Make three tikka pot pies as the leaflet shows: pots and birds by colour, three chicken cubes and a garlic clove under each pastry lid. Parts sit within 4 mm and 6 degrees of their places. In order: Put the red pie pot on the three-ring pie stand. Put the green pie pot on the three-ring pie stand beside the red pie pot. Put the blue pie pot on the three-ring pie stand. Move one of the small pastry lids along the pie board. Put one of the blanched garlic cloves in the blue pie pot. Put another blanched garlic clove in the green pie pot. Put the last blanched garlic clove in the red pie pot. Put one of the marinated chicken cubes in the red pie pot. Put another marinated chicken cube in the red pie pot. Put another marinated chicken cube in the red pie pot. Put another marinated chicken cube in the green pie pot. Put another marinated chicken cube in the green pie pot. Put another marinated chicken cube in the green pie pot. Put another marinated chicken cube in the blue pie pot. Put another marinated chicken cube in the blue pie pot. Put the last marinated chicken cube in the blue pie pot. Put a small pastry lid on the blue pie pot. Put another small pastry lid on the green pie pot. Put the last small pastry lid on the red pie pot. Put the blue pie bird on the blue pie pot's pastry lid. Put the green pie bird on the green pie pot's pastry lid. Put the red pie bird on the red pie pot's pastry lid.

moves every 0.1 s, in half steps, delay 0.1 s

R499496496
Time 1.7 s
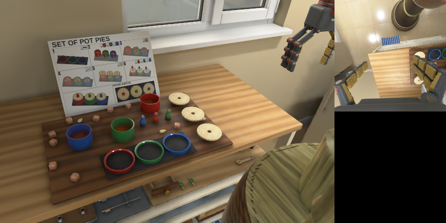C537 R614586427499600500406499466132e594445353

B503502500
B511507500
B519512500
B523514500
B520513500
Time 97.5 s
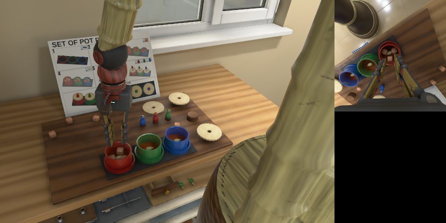C537 R472635393500600500400500506030e511475361

R423458534499474498500
R403480544499468498500
R393494547499464498500
R393498547500464500500
R397508546501464502500
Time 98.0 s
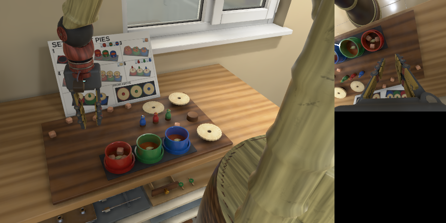C537 R448628403501600499402501479033e505477362

R399520545501464502500
R400544543501464502500
R398564543503466503500
R406572541503468503500
R414566539501470504500
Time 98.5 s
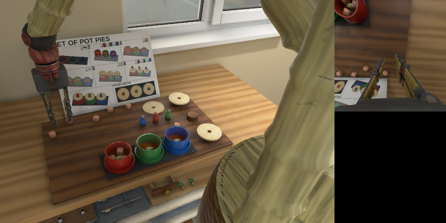C537 R420640415501600499414501449033e489500368

R433552529501476504500
R456536520503484503500
R476516509503490503500
hold
R502496499
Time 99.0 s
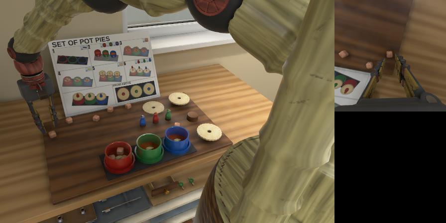C537 R405651421501600500424501435033e481524372

hold
hold
hold
hold
hold
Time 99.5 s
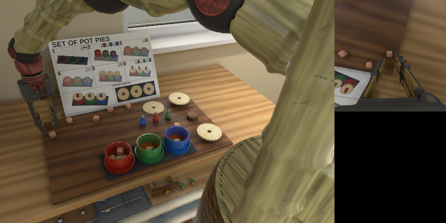C537 R406651421500600500424500435033e481524372

hold
hold
hold
R504494499
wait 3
R506500498500498500500
R506504498500496500500
R506510498500496500500
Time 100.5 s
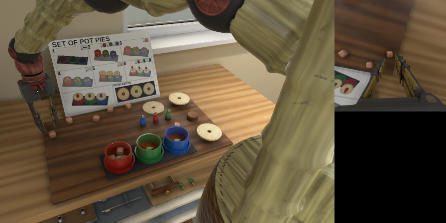C537 R406651421500600500425500434033e481524372

R504514499
R503514497
R503512497
R503506497
hold
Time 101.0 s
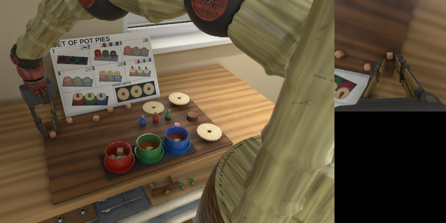C537 R406656421501600500425500433033e480527372

R504496499
R504496499501500502485
hold
R504496499500500500500
hold
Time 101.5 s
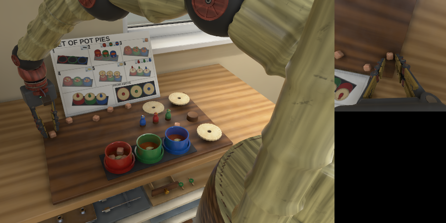C537 R406656421500600500425500433032e480527372

hold
hold
hold
hold
R503494497500500500497
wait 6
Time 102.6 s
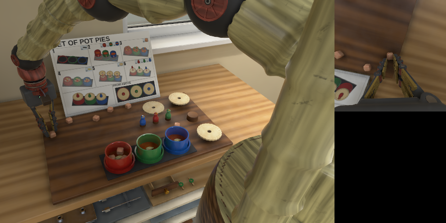C537 R406656421500600500425500433020e480528372

R504480499
R508462498
R523438493
R547426488500498500500
R576426481500494500500
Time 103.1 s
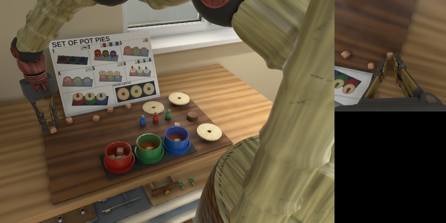C537 R409648420500600500426500433020e482520372

R601438476500492500500
R613452472499492498500
R615464473498492499500
R617480471498492499500
R617490471499494498500
